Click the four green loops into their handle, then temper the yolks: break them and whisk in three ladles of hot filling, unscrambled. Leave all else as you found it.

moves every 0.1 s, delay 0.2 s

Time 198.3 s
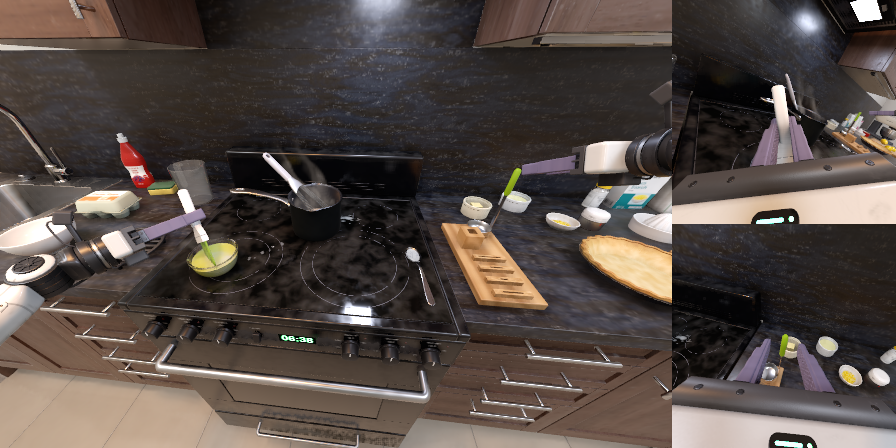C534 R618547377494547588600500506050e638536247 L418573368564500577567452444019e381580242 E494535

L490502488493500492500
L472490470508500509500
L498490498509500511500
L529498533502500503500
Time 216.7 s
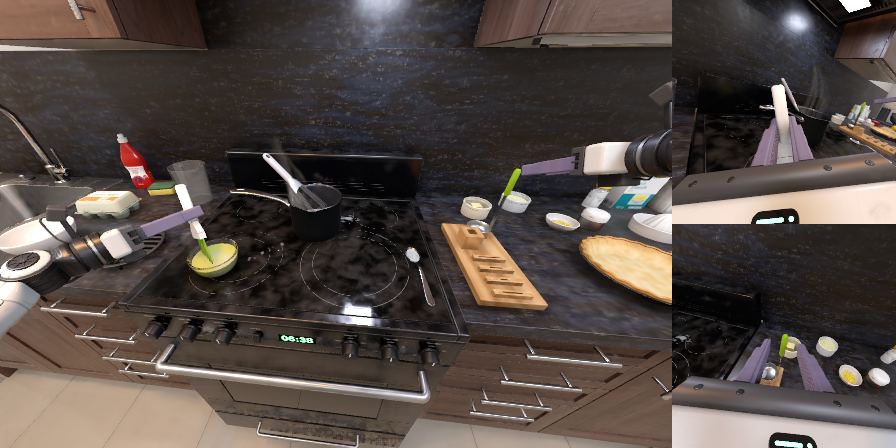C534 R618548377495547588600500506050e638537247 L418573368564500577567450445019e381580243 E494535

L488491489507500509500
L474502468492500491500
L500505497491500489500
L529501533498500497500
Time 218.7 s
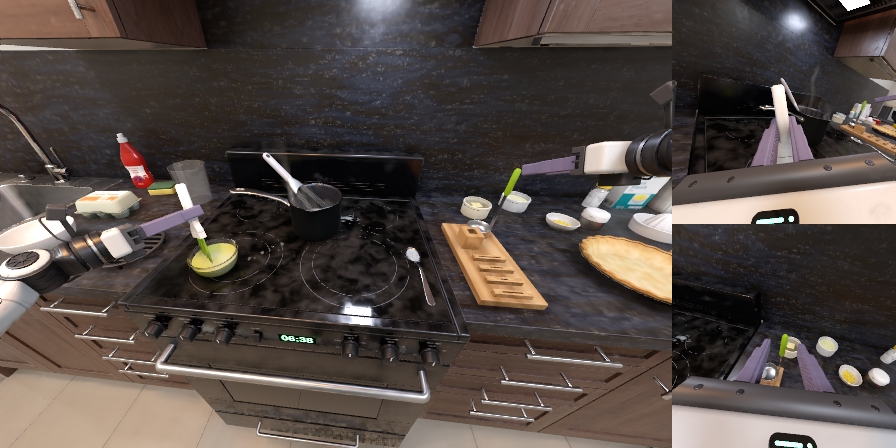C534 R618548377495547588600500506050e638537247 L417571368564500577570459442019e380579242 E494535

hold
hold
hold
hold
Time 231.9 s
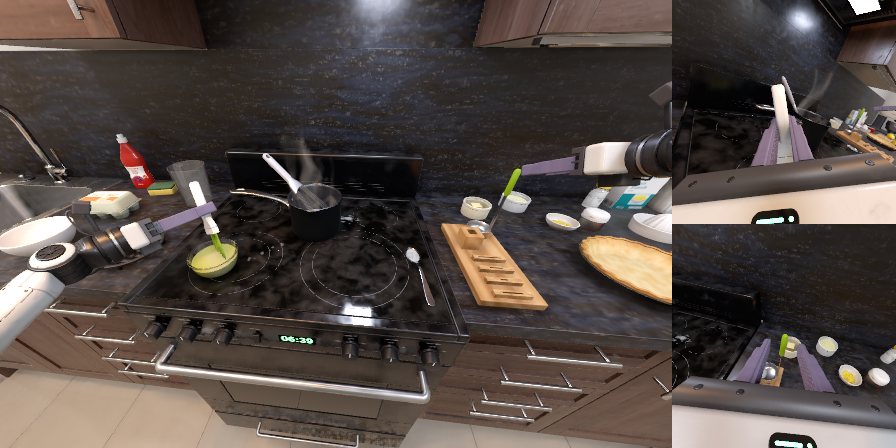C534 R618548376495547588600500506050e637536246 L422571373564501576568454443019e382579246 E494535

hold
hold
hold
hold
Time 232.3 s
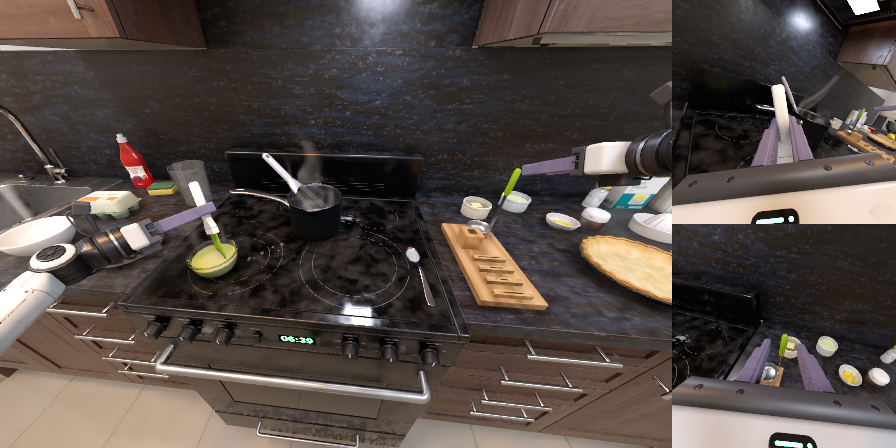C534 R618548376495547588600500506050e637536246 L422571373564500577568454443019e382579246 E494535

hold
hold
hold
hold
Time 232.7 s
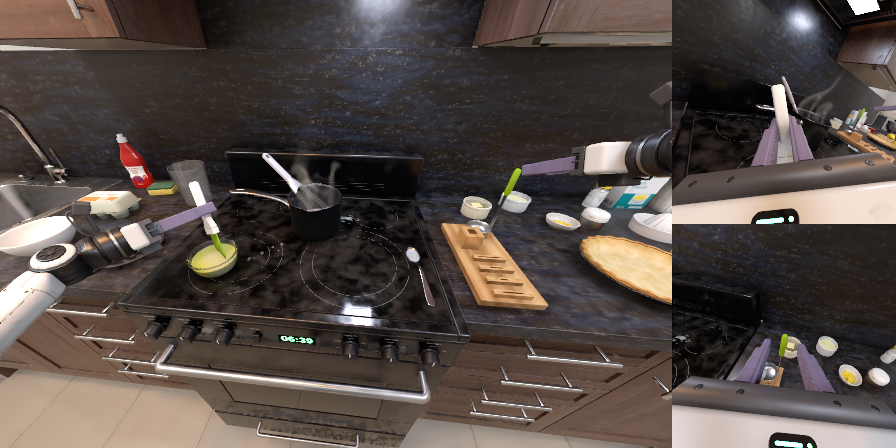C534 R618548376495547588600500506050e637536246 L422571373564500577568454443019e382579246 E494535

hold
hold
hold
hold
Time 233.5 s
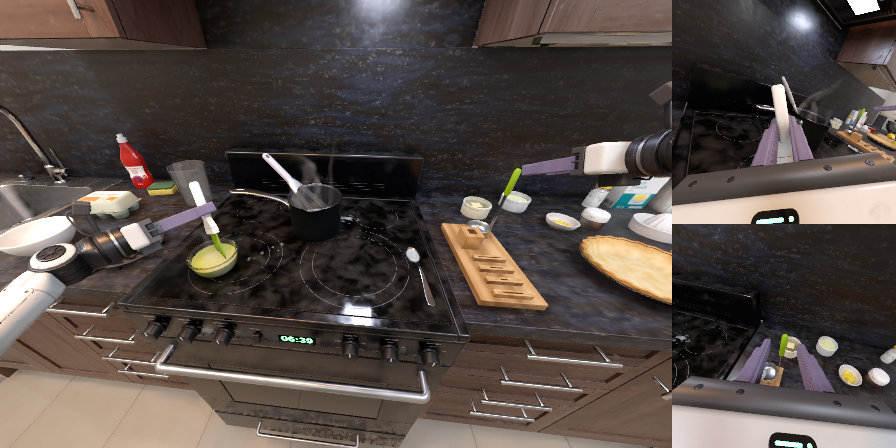C534 R618548376495547588600500506050e637536246 L422571373564500577568454443019e382579246 E494535

hold
L487503486497495497500
L476504474496490495500
L482498481503489505500
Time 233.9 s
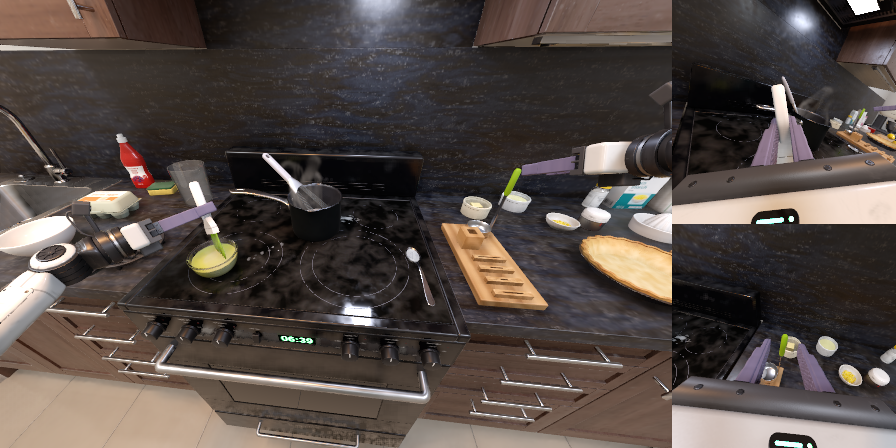C534 R618548376495547588600500506050e637536246 L421571372564500577568453444019e381579242 E494535

L494492499510490516500e491492486
L506494520506489511500
L512499531499489497500
L506507516493489484500
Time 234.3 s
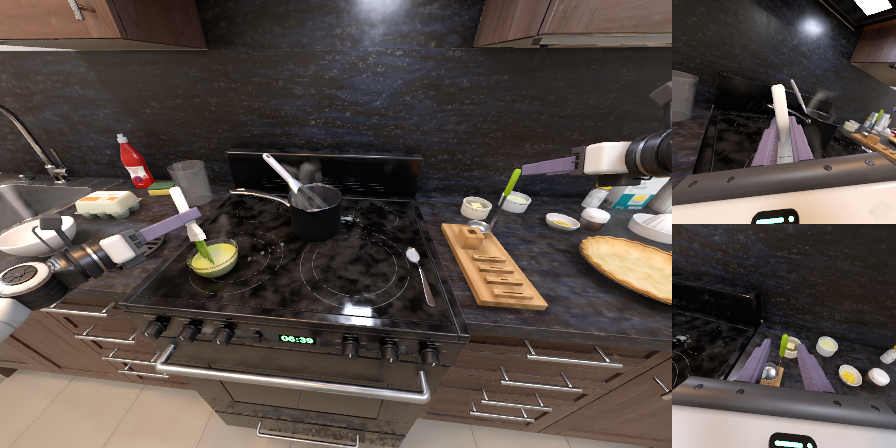C534 R618548376495547588600500506050e637536247 L415571366551501586580462453019e376577234 E494535

L494513492490488478500
L484507469495488487500
L482497460501489502500
L489490477504490517500e485466483
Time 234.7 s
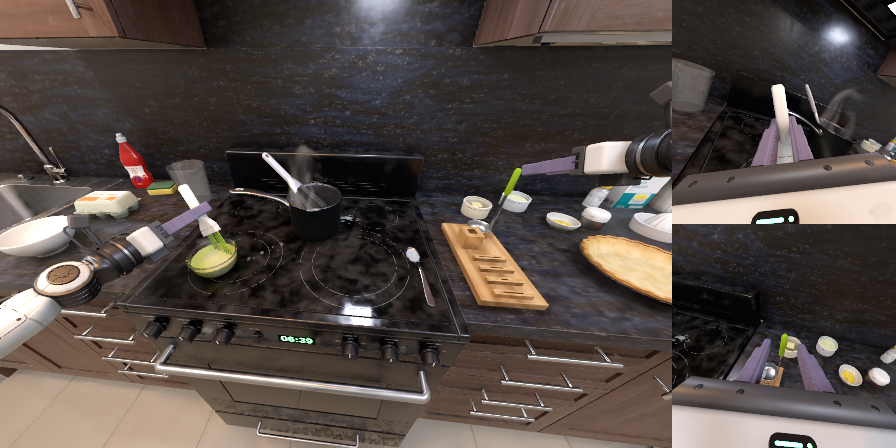C534 R618548376495547588600500506050e637536246 L415574370533501594578443473019e372569231 E494535

L496489501505490523500
L498495524503489513500
L500501534500488498500
L500508517498488484500
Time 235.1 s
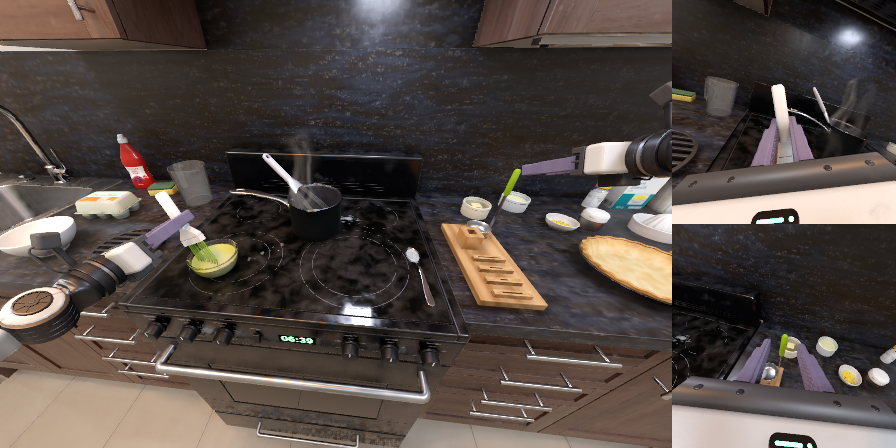C534 R618548376495547588600500506050e637536246 L411570364517501599592463485019e369560232 E494535

L498512491498489477500
L497506467500489486500
L497497457500489502500
L496491473499489517500
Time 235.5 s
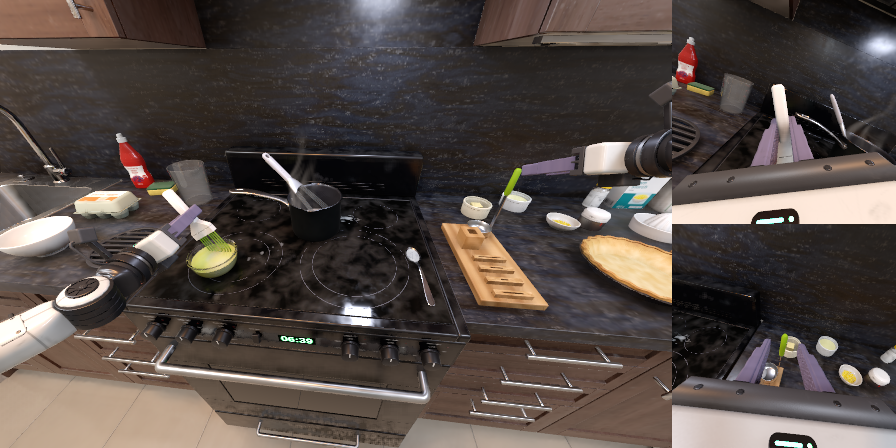C534 R618548376495547588600500506050e637536246 L410574366499501600582443501019e371565234 E494535

L495489499498489524500
L492493523498489514500e515519528
L490500533500488498500e521526533
L494508516505488483500e520526522
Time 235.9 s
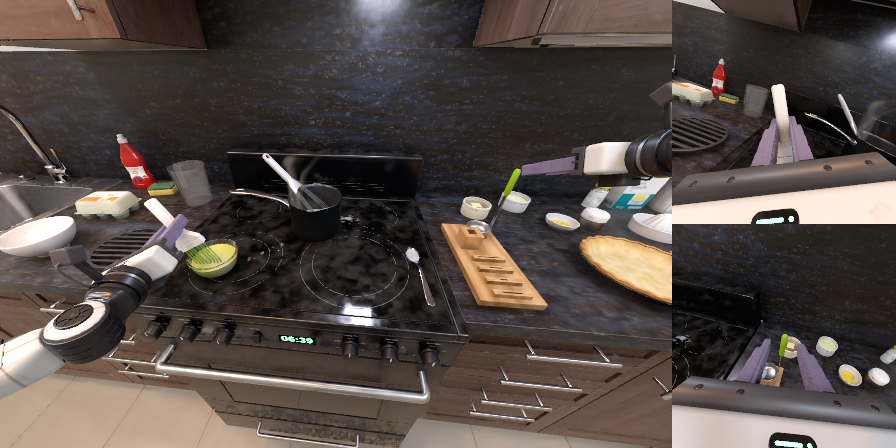C534 R618548376495547588600500506050e637536246 L408570359482501598592464517019e372567238 E494535

L501510490507490479500
L507501467502494496500
L510490463495498514500
L498491502496499512500
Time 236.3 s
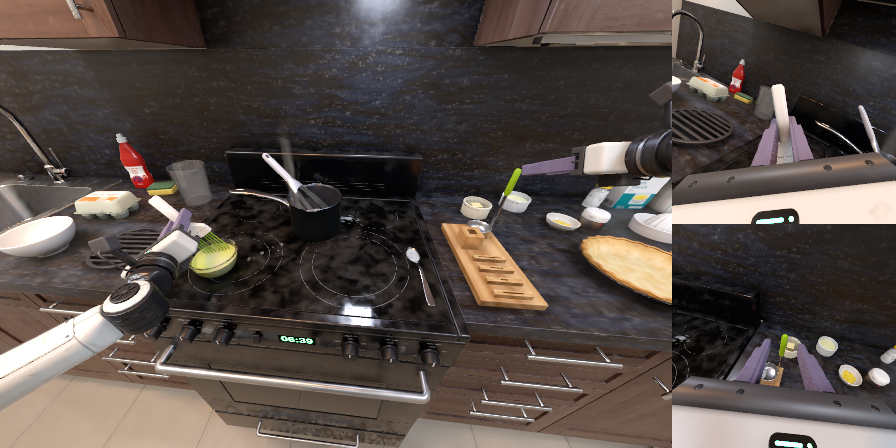C534 R618548376495547588600500506050e637536246 L407574361467501594579446528019e377574241 E494535

L486498539500499501500
L497507513504500489500
L513509471505501486500
L507498478499501505500
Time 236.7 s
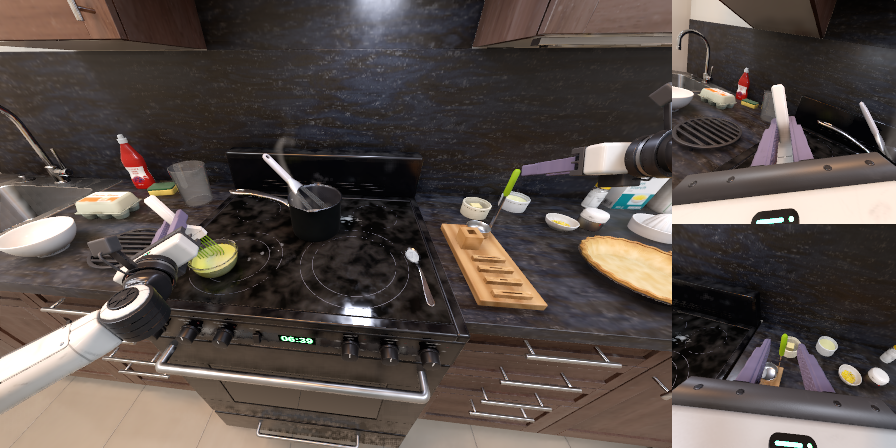C534 R618549376495548588600500506050e637536246 L405571363465501594583454532019e378575243 E494535

L494490510492500522500
L492500524499500503500
L498510515508500478500
L506502485504500490500
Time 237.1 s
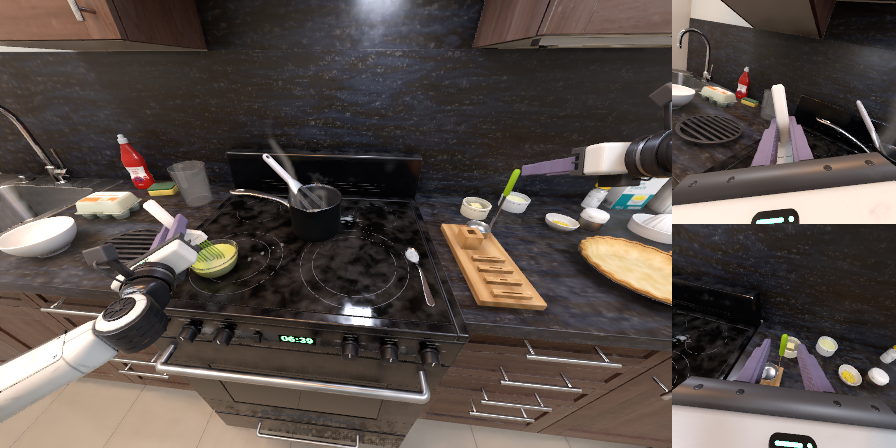C534 R618549376495547588600500506050e637536246 L407571360466501594587462532019e378574243 E494535

L509490467495500513500
L497491500495500513500e495488504
L486498538500500501500
L497508514504500489500
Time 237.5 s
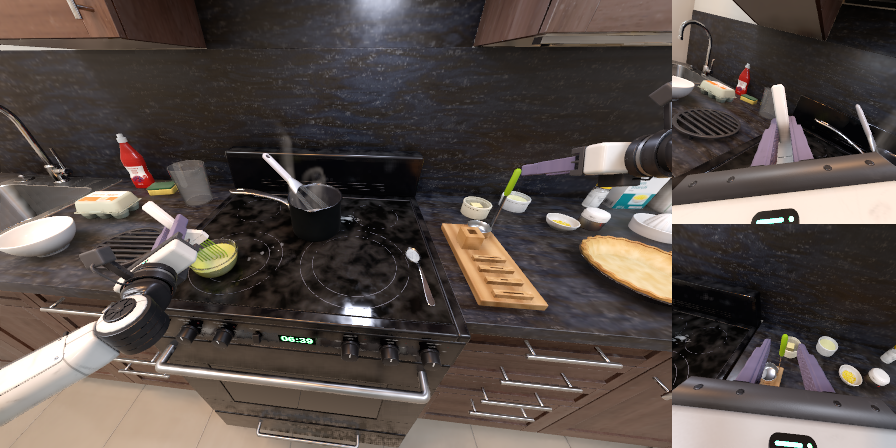C534 R618548376494547588600500506050e637536246 L409571355466501594584455531019e377574240 E494535

L513510471505500486500
L507498478499500505500
L494490510492500522500
L492500523498500503500
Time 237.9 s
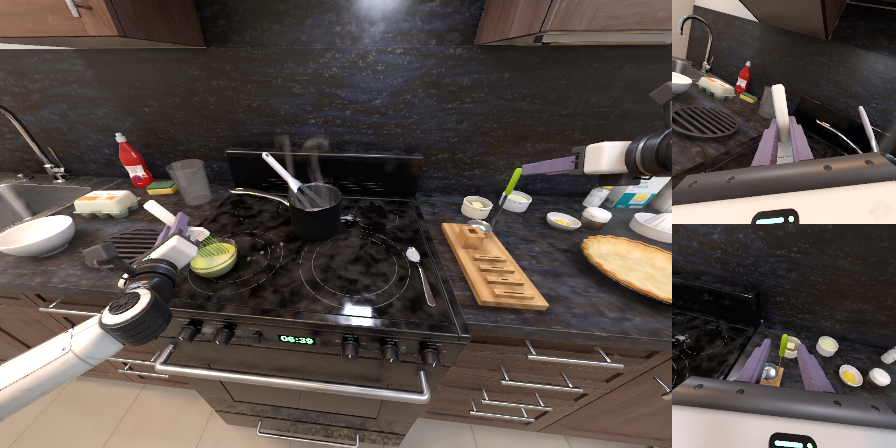C534 R618548377494547588600500506050e637536247 L409573356466501594580448530019e377575241 E494535

L498511514508500478500
L506503485504500490500
L510490466496500513500
L500492492496500511500
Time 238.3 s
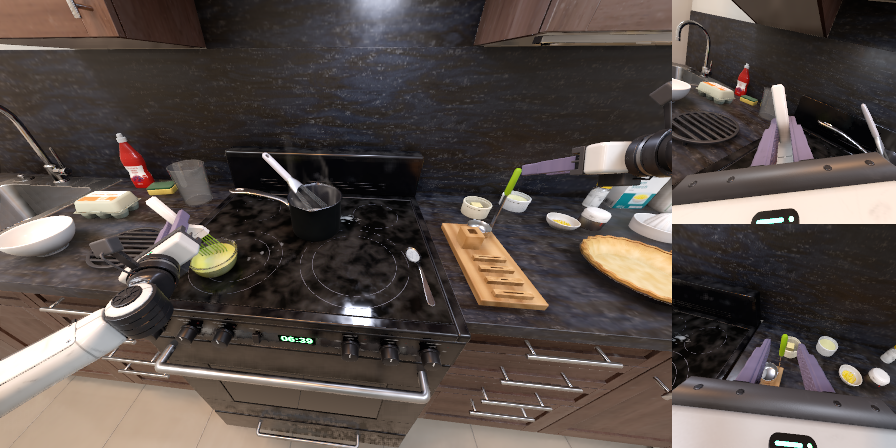C534 R618548376495547588600500506050e637536246 L407574361465501594578446530019e378576242 E494535

L489501527500500500500
L491504528
L497501510
hold
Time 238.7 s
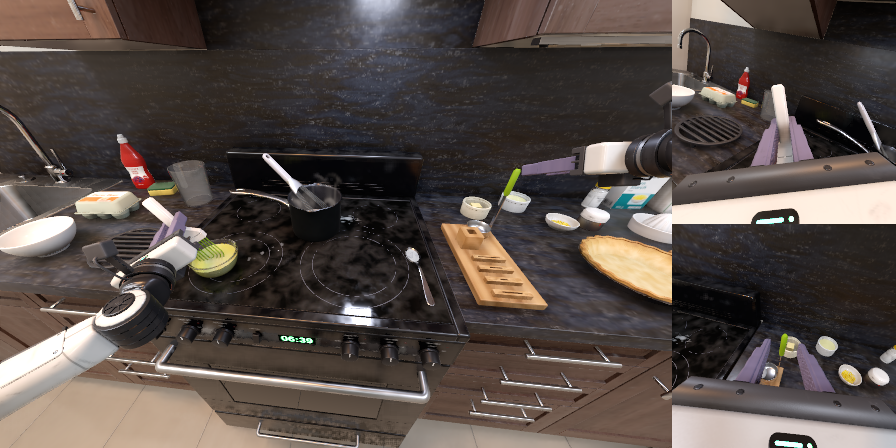C534 R618548376495547588600500506050e637536246 L406572362465501594584455531019e378575243 E494535

hold
hold
hold
hold
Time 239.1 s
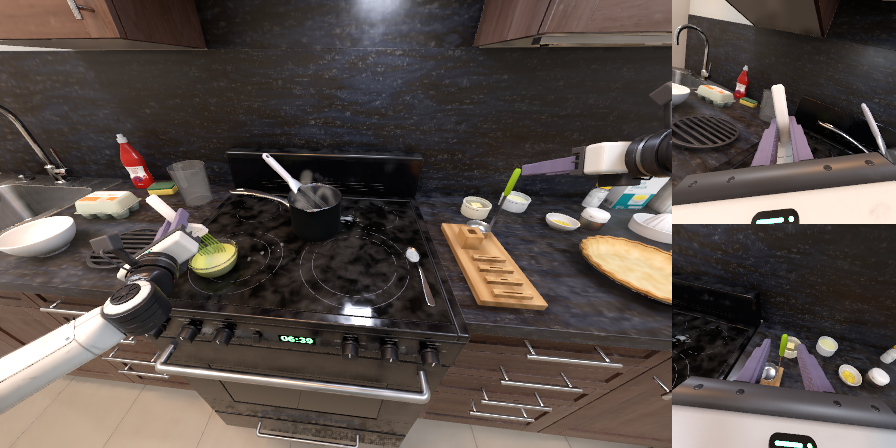C534 R618548376495547588600500506050e637536246 L406572363466501594584455531019e378575244 E494535

hold
hold
hold
hold
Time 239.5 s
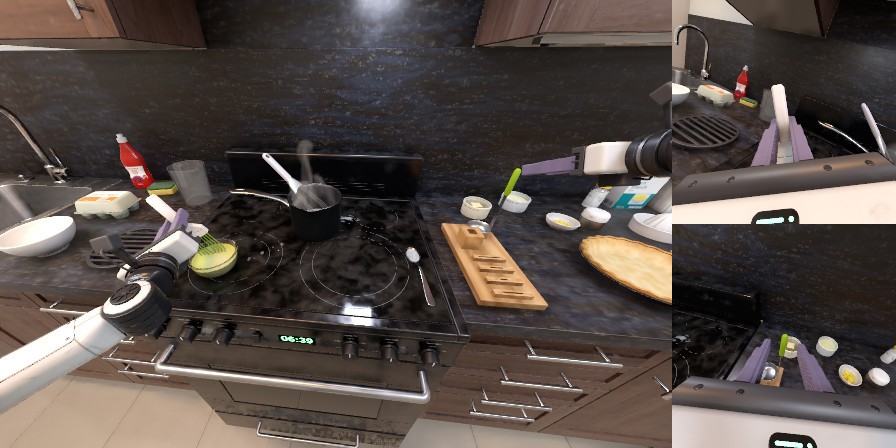C534 R618548376495547588600500506050e637536246 L406572363466501594584455531019e378575244 E494535

hold
hold
hold
hold
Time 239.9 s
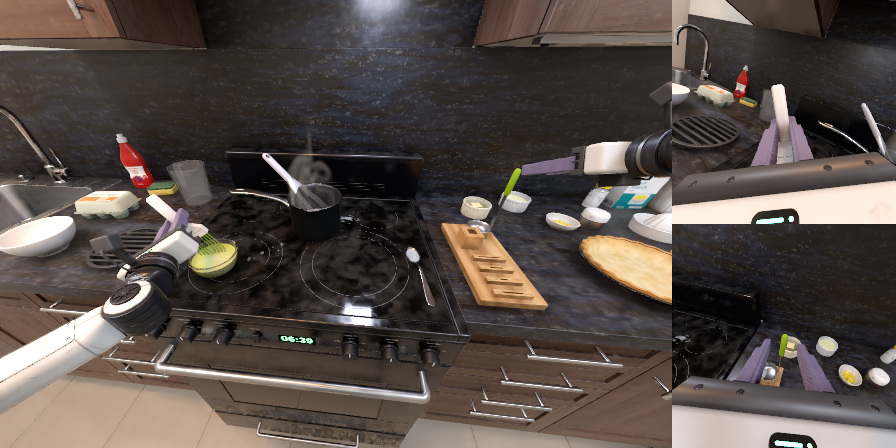C534 R618548376495547588600500506050e637536246 L406572363466501594584455531019e378575244 E494535

hold
hold
hold
hold
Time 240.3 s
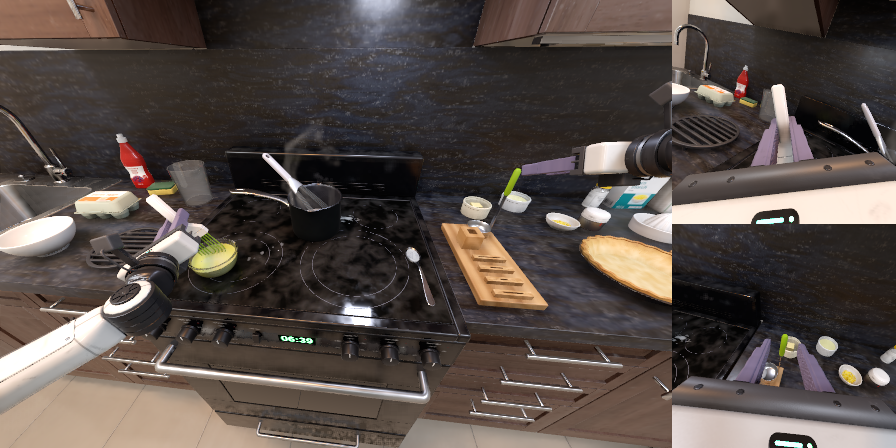C534 R618548376495547588600500506050e637536246 L406572363466501594584455531019e378575244 E494535

hold
hold
hold
hold
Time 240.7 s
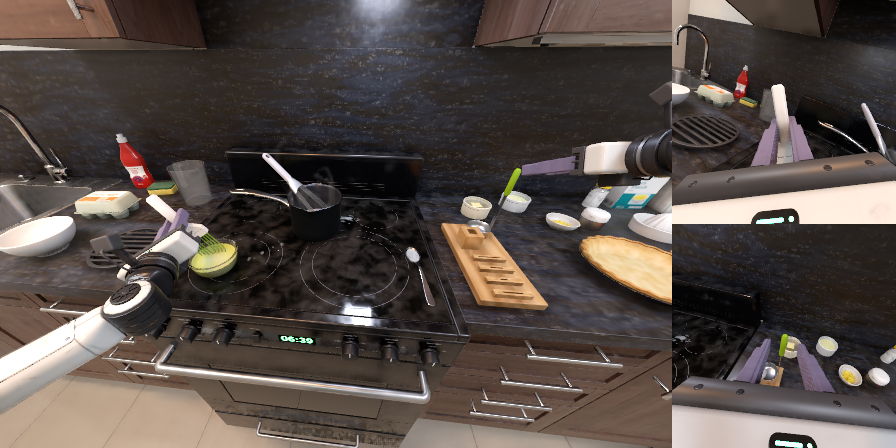C534 R618548376495547588600500506050e637536246 L406572363466501594584455531019e378575244 E494535

hold
hold
L500499499500500501500
L502497492498500507500
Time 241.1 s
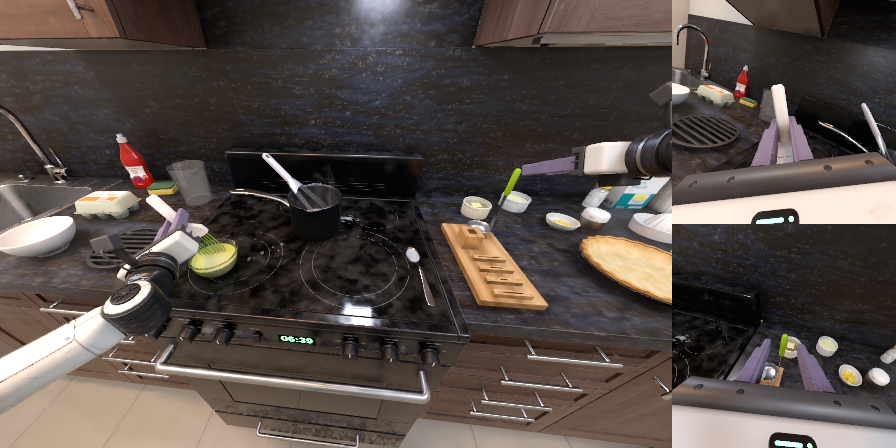C534 R618548376495547588600500506050e637536246 L406572363466501594584455531019e378575244 E494535

L505496484496500510500
L508498476500499501500e494496492
L510504474505499488500
L503510496507500481500
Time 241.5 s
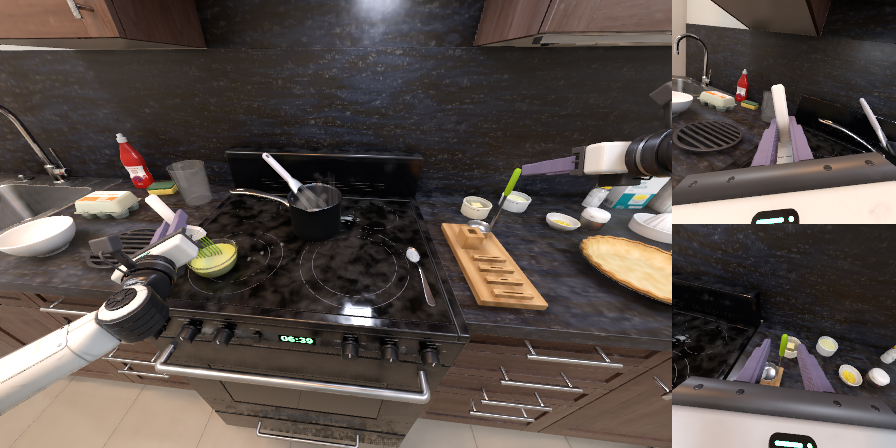C534 R618548376495547588600500506050e637536246 L407570358466501594587463532019e376573241 E494535

L494511523507500482500
L488502535501500497500
L487490530495500513500
L496488504492500520500
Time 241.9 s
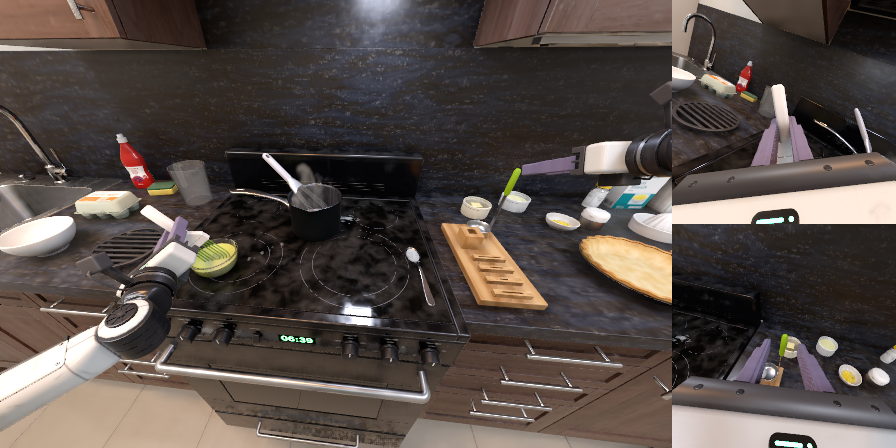C534 R618548376495547588600500506050e637536246 L407574360465500594576442528019e379576243 E494535

L507493477493500519500
L512498466499500504500
L510503473505500487500
L498507509507500483500
